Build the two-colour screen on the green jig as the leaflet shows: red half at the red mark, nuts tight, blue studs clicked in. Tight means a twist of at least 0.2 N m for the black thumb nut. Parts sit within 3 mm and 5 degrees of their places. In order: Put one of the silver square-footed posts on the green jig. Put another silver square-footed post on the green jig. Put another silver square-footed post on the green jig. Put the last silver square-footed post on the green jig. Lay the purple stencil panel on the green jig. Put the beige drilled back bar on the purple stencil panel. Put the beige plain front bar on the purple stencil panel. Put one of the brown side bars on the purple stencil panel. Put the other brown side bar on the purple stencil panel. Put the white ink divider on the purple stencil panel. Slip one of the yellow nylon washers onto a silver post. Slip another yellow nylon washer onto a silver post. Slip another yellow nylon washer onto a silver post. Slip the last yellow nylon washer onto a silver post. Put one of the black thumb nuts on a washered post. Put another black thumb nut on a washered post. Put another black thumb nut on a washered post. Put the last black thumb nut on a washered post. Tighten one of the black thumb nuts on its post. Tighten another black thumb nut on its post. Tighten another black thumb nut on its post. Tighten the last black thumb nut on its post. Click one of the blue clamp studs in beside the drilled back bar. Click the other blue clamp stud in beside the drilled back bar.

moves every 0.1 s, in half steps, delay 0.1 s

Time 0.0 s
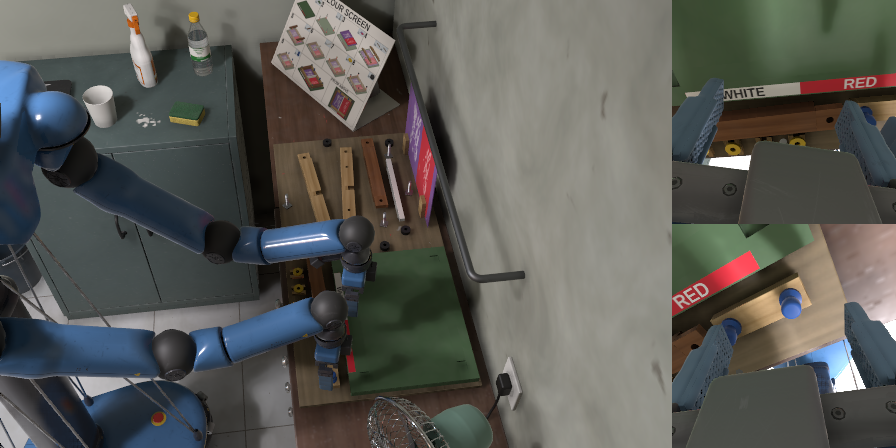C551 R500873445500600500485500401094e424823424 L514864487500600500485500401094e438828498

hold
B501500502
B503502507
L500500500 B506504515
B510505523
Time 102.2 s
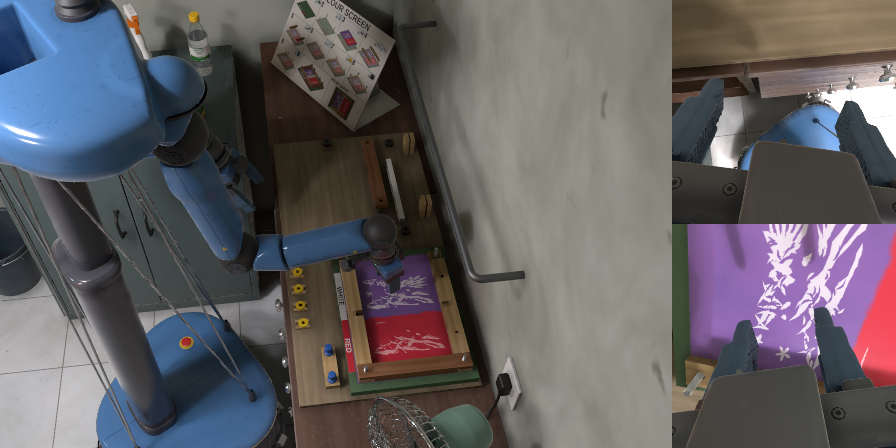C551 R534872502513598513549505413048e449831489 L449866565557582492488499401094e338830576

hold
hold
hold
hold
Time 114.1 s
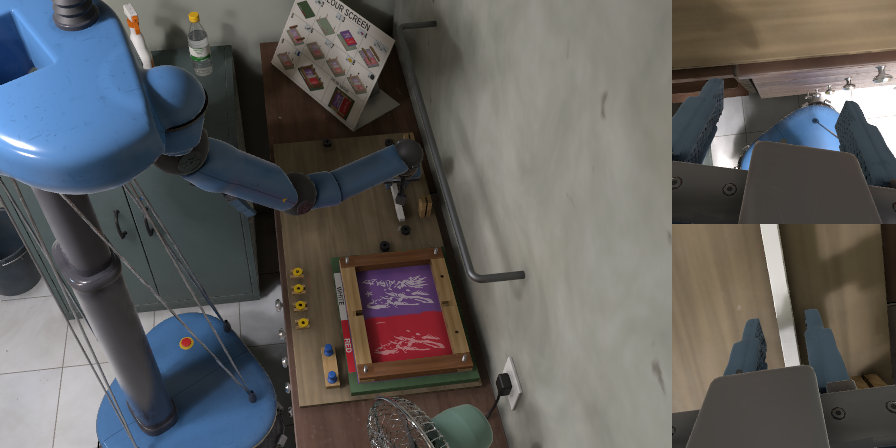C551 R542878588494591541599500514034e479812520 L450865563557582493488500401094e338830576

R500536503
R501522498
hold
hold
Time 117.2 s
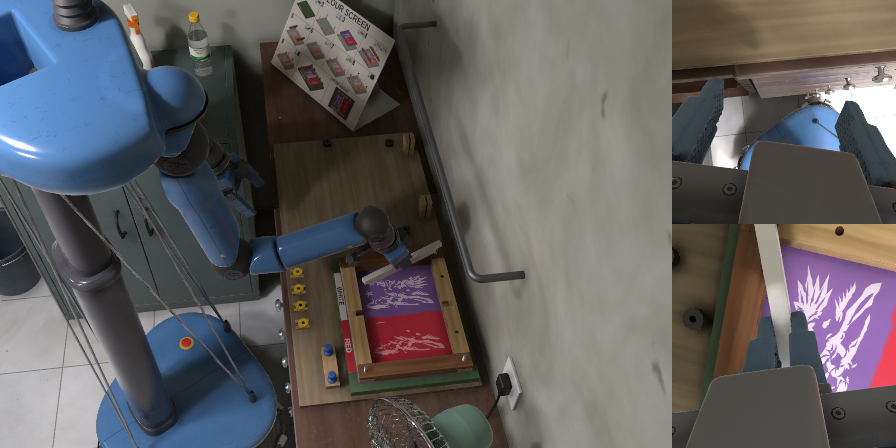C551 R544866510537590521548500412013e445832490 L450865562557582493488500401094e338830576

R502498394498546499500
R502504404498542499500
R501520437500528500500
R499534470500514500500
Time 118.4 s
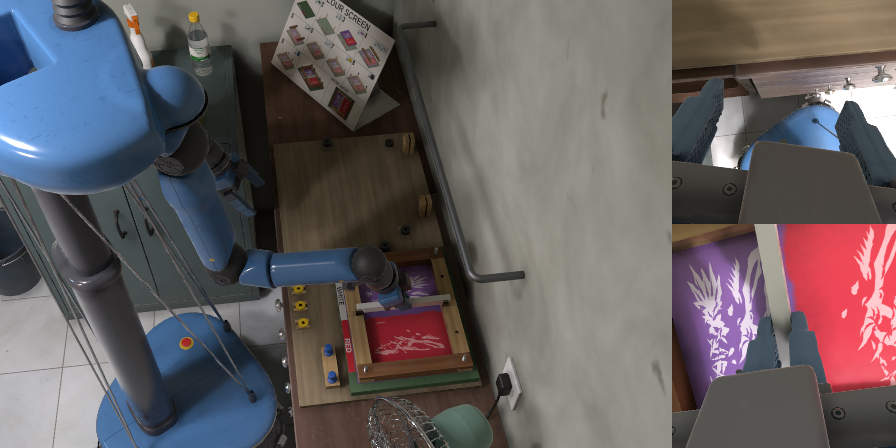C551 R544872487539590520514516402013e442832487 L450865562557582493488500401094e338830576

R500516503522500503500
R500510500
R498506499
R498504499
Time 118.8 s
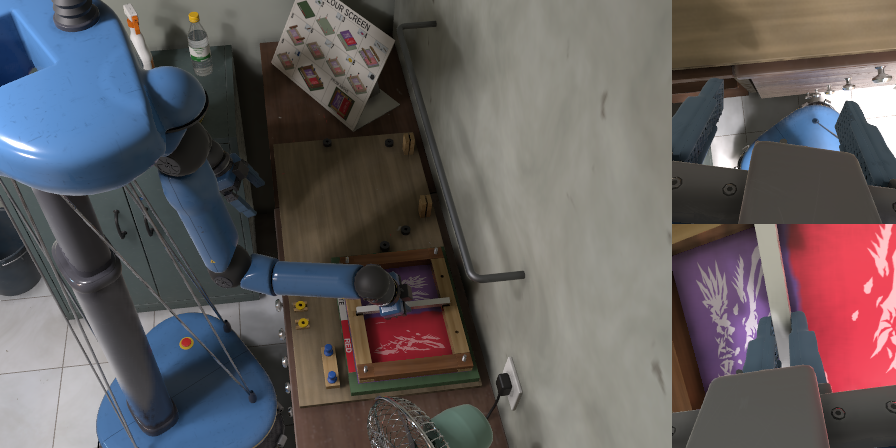C551 R544876488537587532513529405013e444832485 L450865562557582493488500401094e338830576

R500502497
R500502493
hold
R501500496497500500500
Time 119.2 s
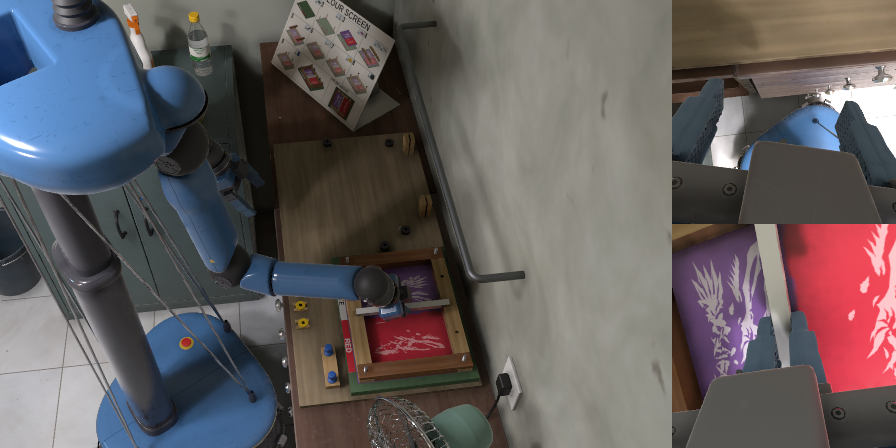C551 R544876487537587532513529405013e444832485 L450865562557582493488500401094e338830576

R500500497484500498500
R500502500469500495500
R500506500463500493500
R500508500465500494500
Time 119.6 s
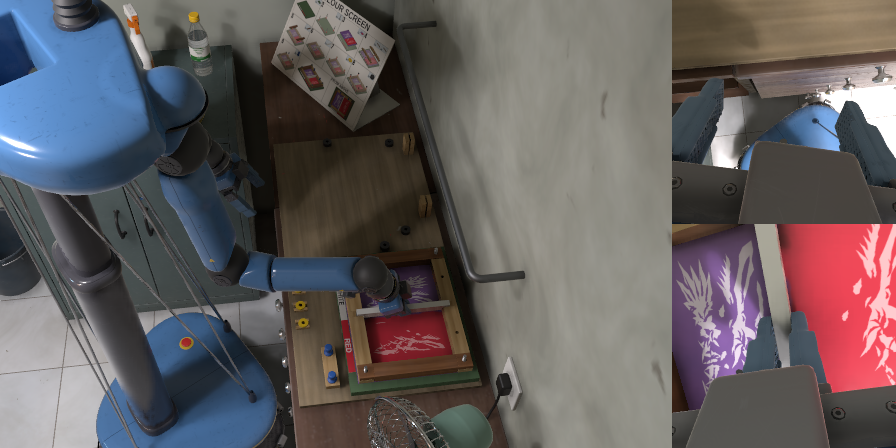C551 R544877487539590518514514402013e443832486 L450865562557582493488500401094e338830576

R500504500478500497500
hold
hold
R500506500
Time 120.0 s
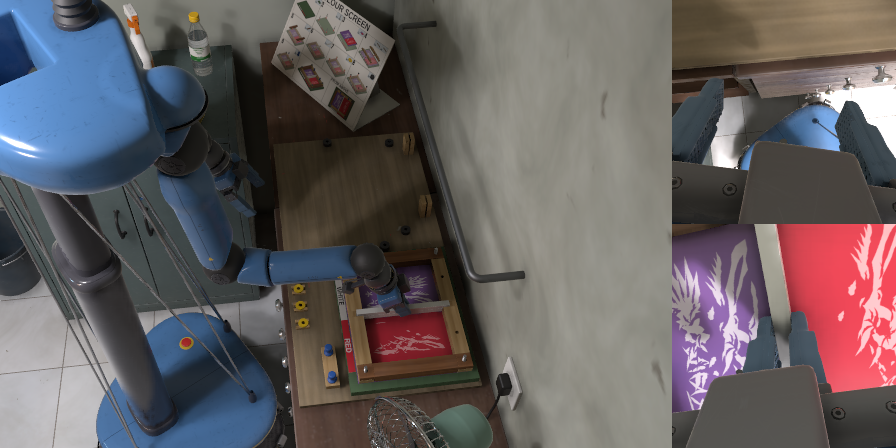C551 R544878487541591506514500401013e441833487 L450865562557582493488500401094e338830576

R500510500500500500517
hold
R497502500
hold
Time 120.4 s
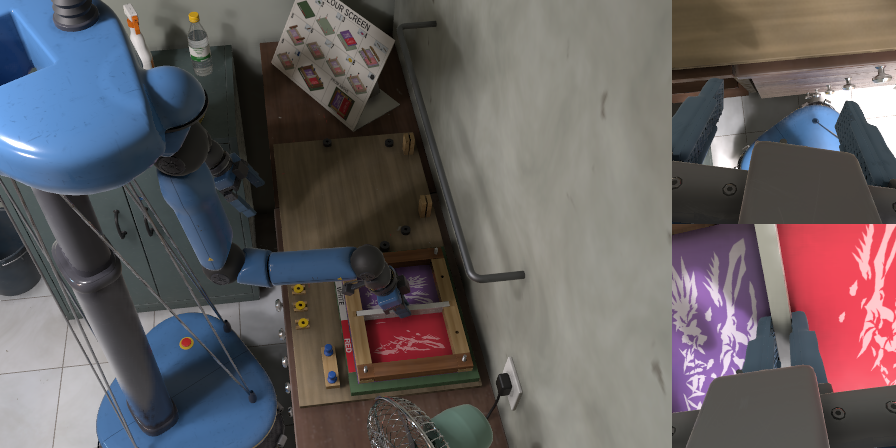C551 R544879487541591506514500401021e441833487 L450865562557582493488500401094e338830576

hold
hold
R500496500
R497476500
R490456503499500502500
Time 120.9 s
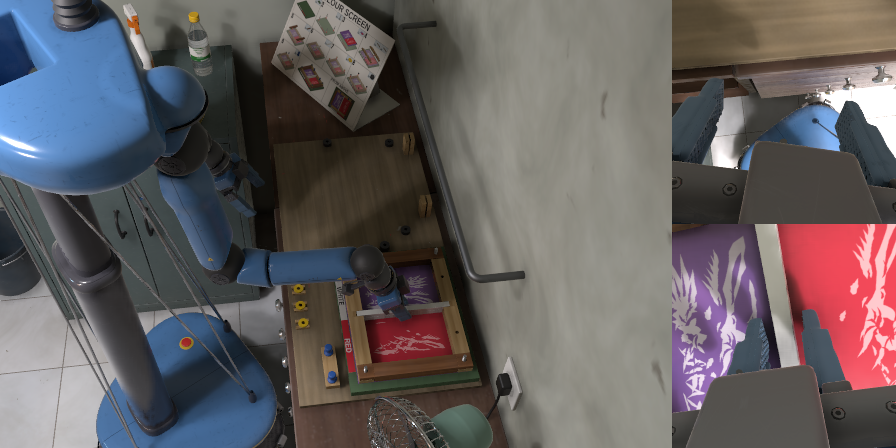C551 R544879487541591506514500401030e440833487 L450865562557582493488500401094e338830576

R460462518499500509500
R428480535498500513507
R411496542498500516500
R405504543497500518500
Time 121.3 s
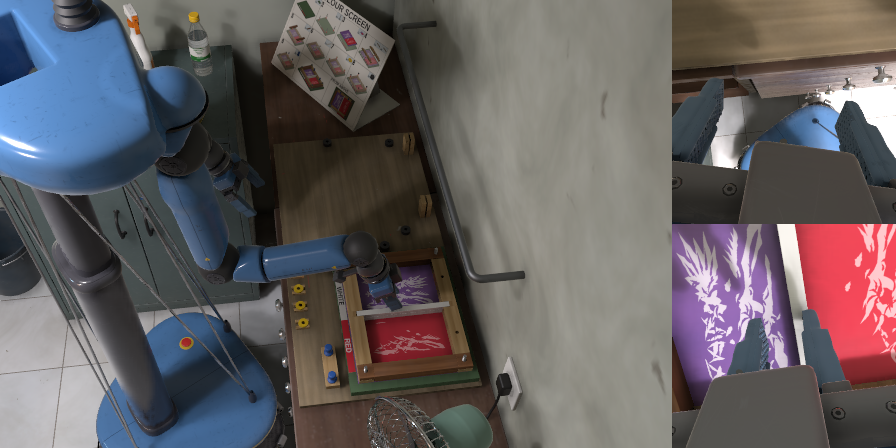C551 R536872491536593505514500401030e436833488 L450865562557582493488500401094e338830576

R405508543497500518500
R405510543499500519500
R405510543499500519500
R405508543499500519500
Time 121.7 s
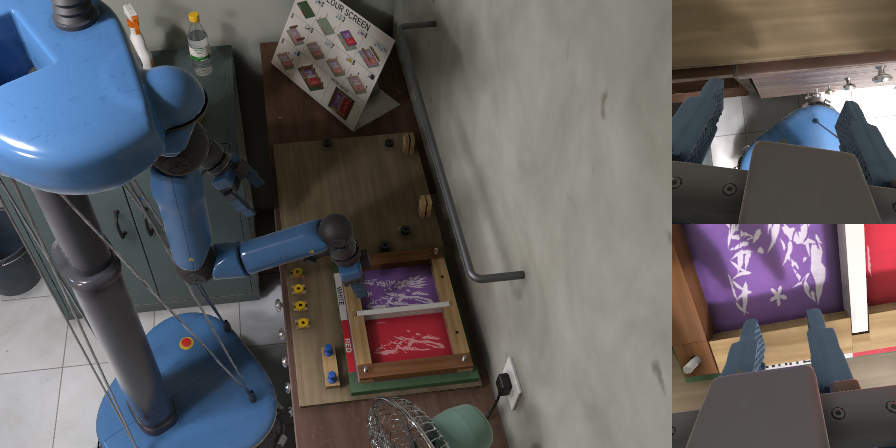C551 R515873500524597503513499401037e424833487 L450865562557582493488500401094e338830576

R405508543499498519500
R404508545497498518500
R405508543497500518500
R409508541500500517500
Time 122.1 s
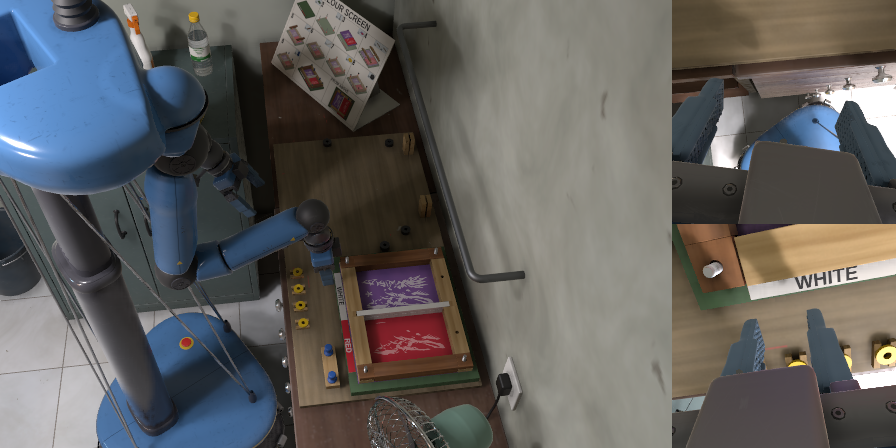C551 R495874510511599501514499401037e415832482 L450865562557582493488500401094e338830576

R427506534500500514500
R448504524499500512500
R472502512
R490502503
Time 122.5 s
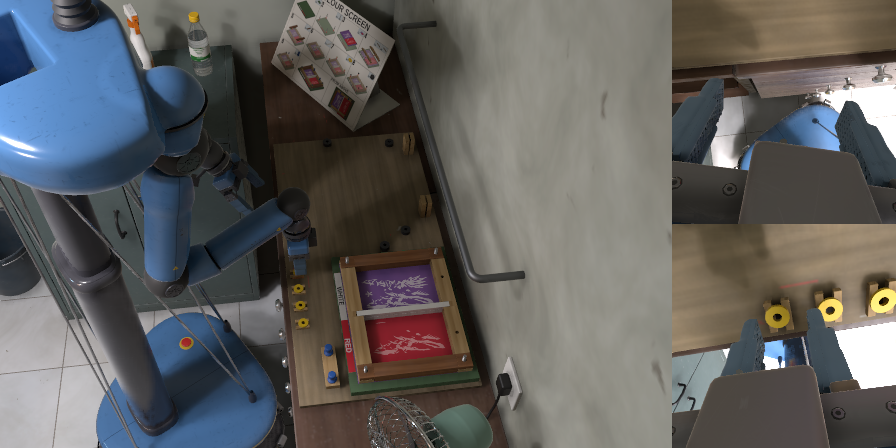C551 R479875517501600499514499401037e411830476 L450865562557582493488500401094e338830576

hold
hold
hold
hold
R500522503
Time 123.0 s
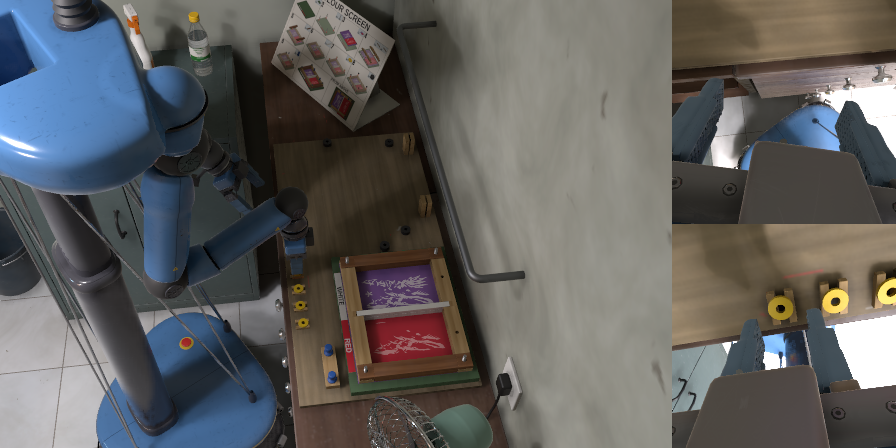C551 R478876517500600500514500401037e411830476 L450865562557582493488500401094e338830576

R502542504
R500540503
R500528503
R500516500
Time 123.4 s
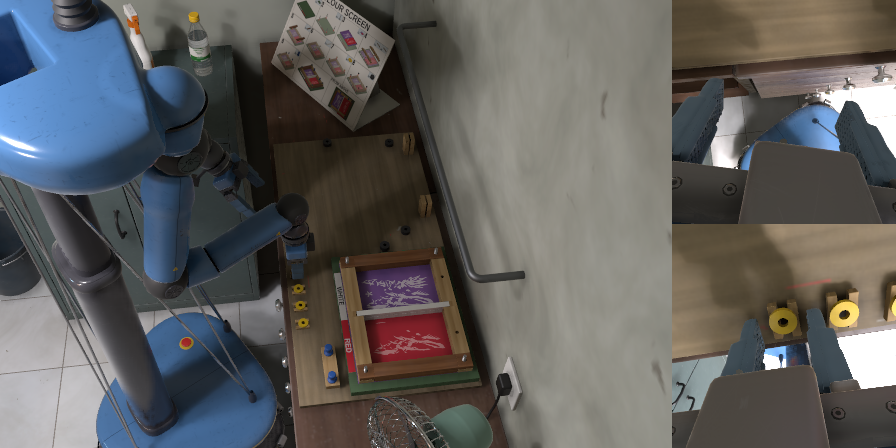C551 R478882518500600500514500401037e411830475 L450865562557582493488500401094e338830576

hold
hold
R500498500500500500482
hold
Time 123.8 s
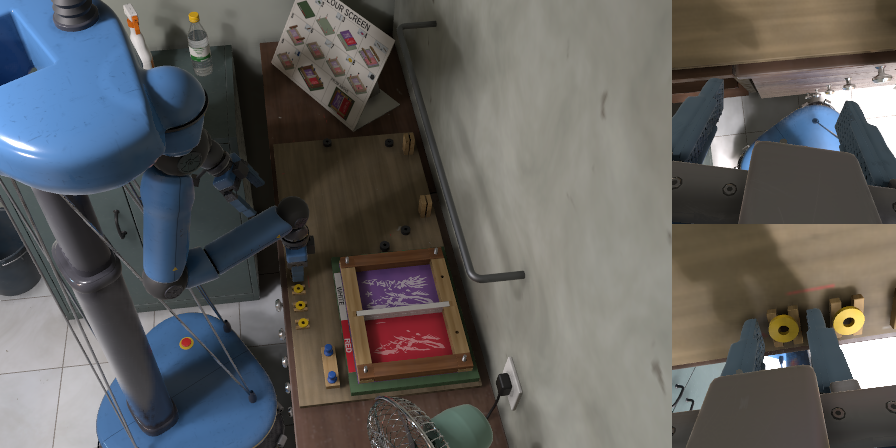C551 R478885518500600500514500401037e411830475 L450865562557582493488500401094e338830576

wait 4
R500500500500500500495
hold
hold
R505474496
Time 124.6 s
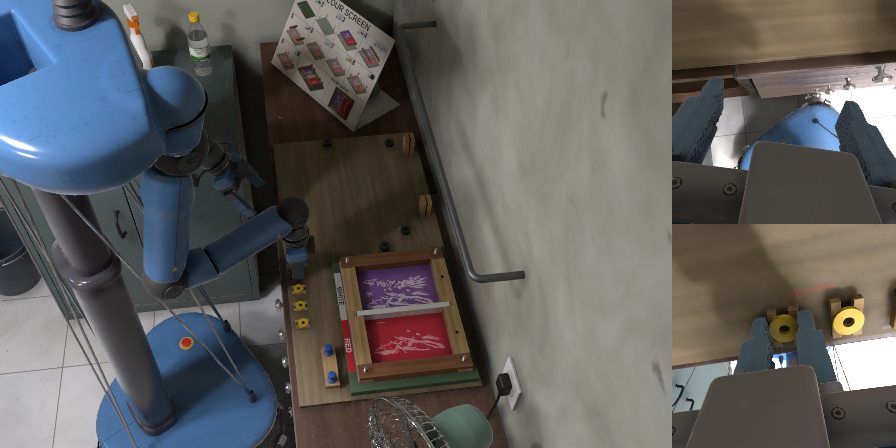C551 R478884518500600500514500401023e411830475 L450865562557582493488500401094e338830576

R513452489
R537458465
R560474440
R571484428
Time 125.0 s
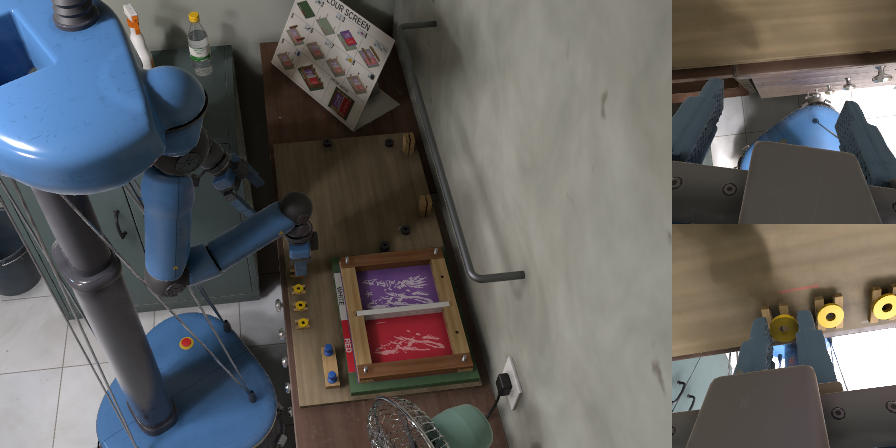C551 R482877514500600500514500401023e412831478 L450865562557582493488500401094e338830576

R573488422
R570488419
R566488417
R562490414
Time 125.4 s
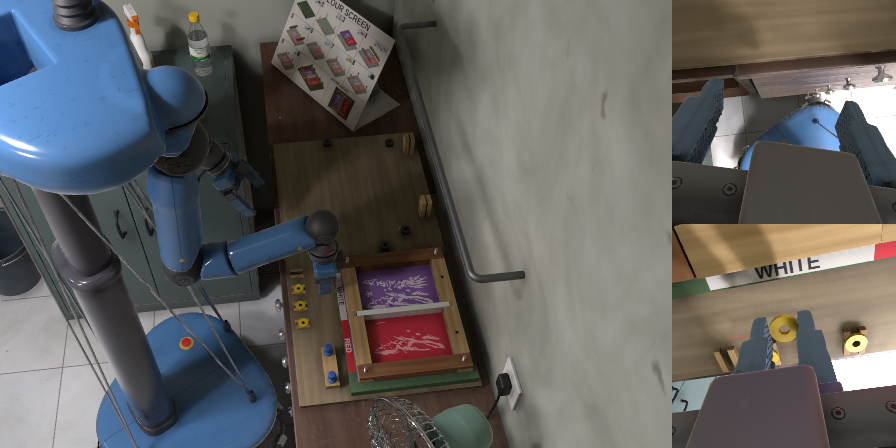C551 R497874498500600501514501401023e420833486 L450865562557582493488500401094e338830576

R558488411
R555488409
R550490406
R547490403
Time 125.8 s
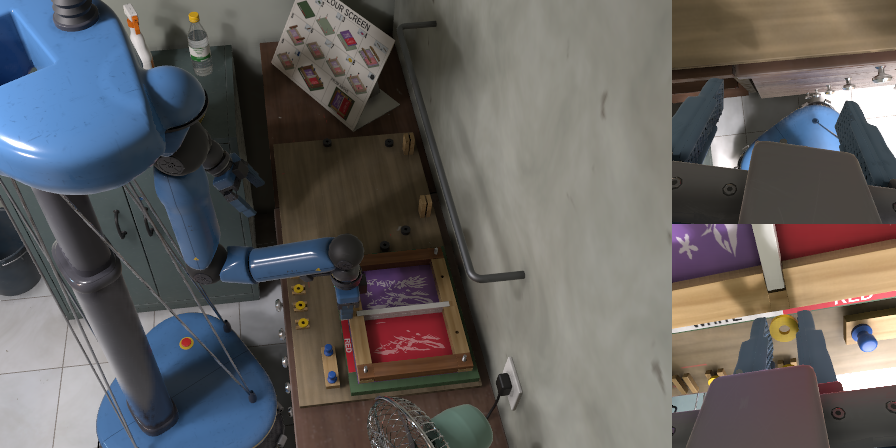C551 R510871479500600500514500401023e433833488 L450865562557582493488500401094e338830576

R544490404
R538488402
R533490406
R525496424
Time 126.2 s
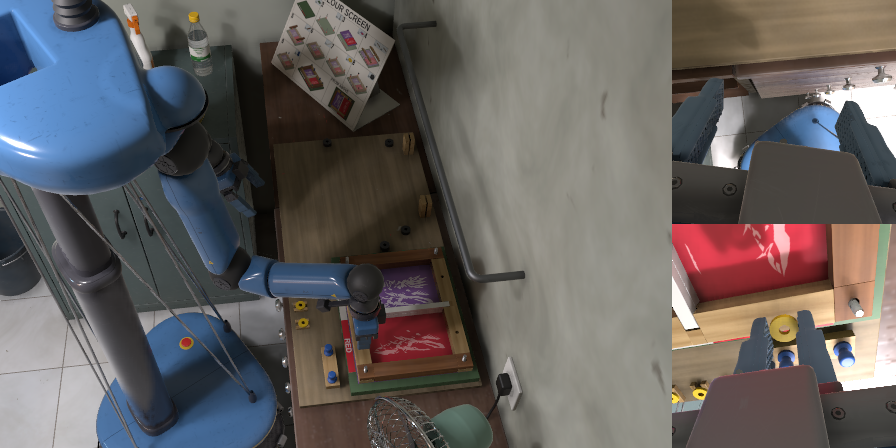C551 R519869457500600500514500401023e446832482 L450865562557582493488500401094e338830576

R516500447
R510502473
hold
hold
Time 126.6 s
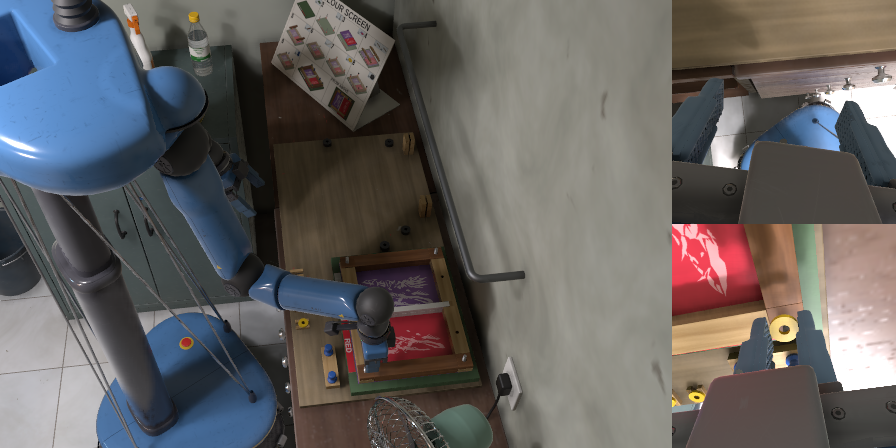C551 R523869445500600500514500401023e453830478 L450865562557582493488500401094e338830576

R499498502
R497500500
R487502498
R478504497
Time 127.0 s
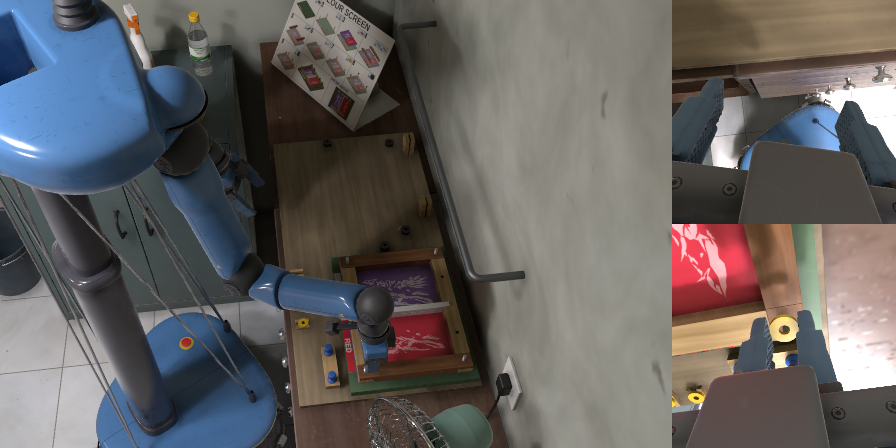C551 R523869445500600500514500401023e452830478 L450865562557582493488500401094e338830576

R484508498
R494510501
R500512500
R500514500
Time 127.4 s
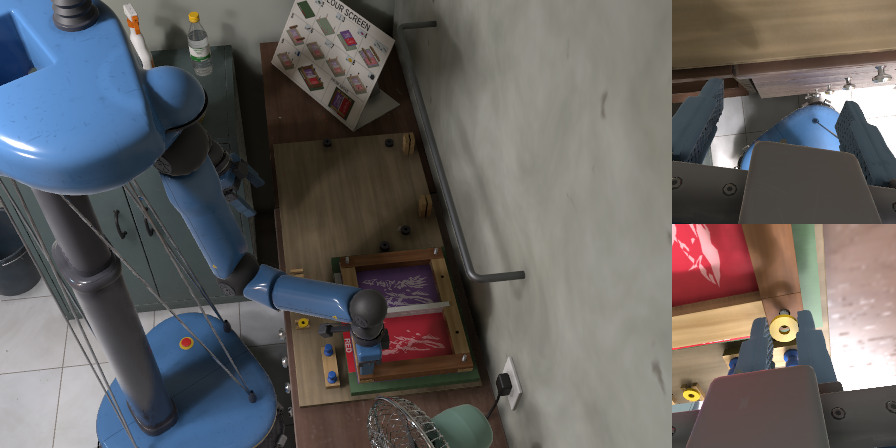C551 R520871445500600500514500401023e450831479 L450865562557582493488500401094e338830576

R500510500
hold
hold
hold
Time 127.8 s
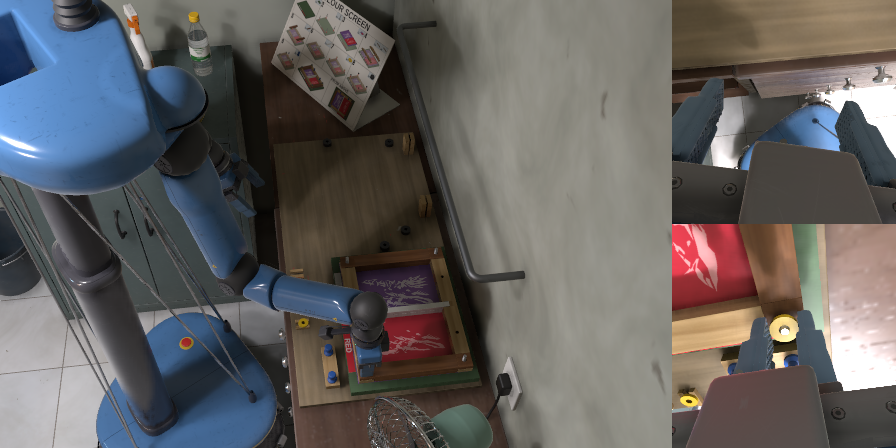C551 R520873445500600500514500401023e449831479 L450865562557582493488500401094e338830576

hold
R500510500
R500520500500500500515
R500514500
R500504500
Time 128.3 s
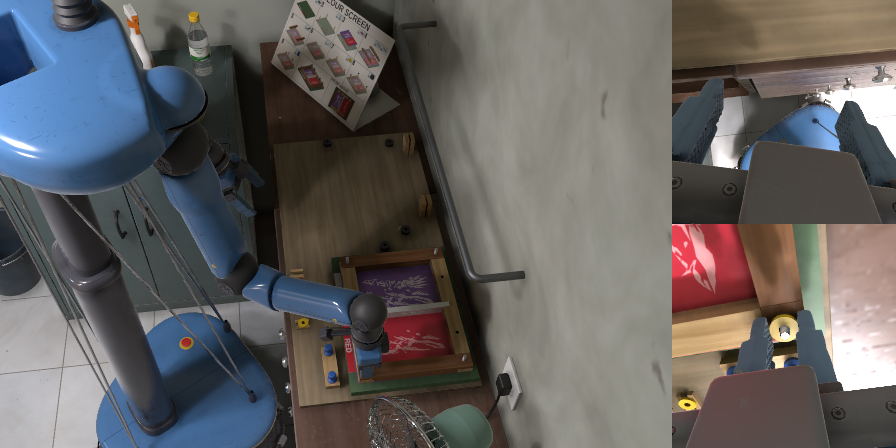C551 R520875445500600500514500401023e449831479 L450865562557582493488500401094e338830576

hold
hold
hold
R500496500
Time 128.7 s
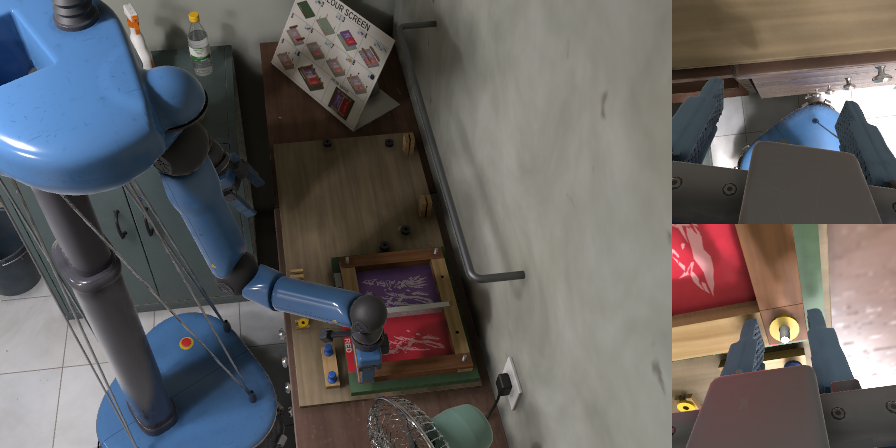C551 R520875445500600500514500401038e449831479 L450865562557582493488500401094e338830576

R499476502
R494456508
R478460534500502497500
R462474564499504494500
